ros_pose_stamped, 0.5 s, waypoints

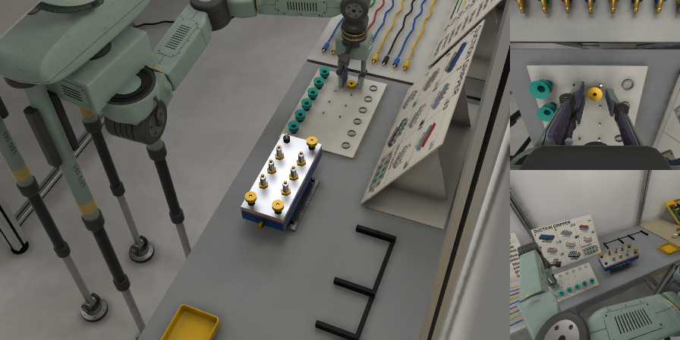R 543 490 874, 0 0 -100, 99 12 0, 36. Base. Camera 1073 -720 2029, -39 53 -75, 85 52 -8
pose: {position: {x: 0.5431, y: 0.4895, z: 0.8739}, orientation: {x: 0.665, y: 0.747, z: -0.002, w: 0.000}}
gripper: {position: 0.0358}
base: {forward: 0.0000, left: 0.0000, turn_left: 0.000}

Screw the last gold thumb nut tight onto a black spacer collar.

pose: {position: {x: 0.5431, y: 0.4896, z: 0.8720}, orientation: {x: 0.665, y: 0.747, z: -0.002, w: 0.000}}
gripper: {position: 0.0088}
base: {forward: -0.0001, left: 0.0002, turn_left: 0.000}
